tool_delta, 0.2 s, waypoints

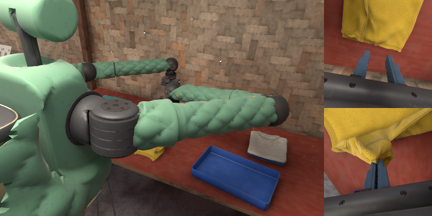R 56 727 1096, 0 100 0, 46 0 89, 2. L 56 699 1409, 0 100 0, -89 0 46, 34. Base. Camera 1644, 0 49 87, 100 0 0

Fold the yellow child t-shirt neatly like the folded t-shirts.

R498500500500500500498 L500500500 B500500500
